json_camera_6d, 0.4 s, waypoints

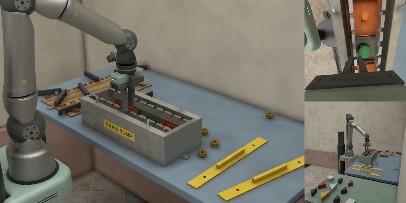R -82 9 1535, 2 91 42, 70 -31 64, 18. Base. Camera 777, -2 -91 -42
{"arm": {"position": [-0.082, 0.009, 1.535], "rotation": [-0.710, -0.287, 0.644, 0.704, -0.310, 0.639], "gripper": 0.018}, "base": [0.000, 0.000, 0.000]}

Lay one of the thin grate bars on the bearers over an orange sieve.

{"arm": {"position": [-0.132, -0.036, 1.572], "rotation": [-0.903, -0.230, 0.363, 0.427, -0.380, 0.821], "gripper": 0.034}, "base": [0.000, 0.000, 0.000]}
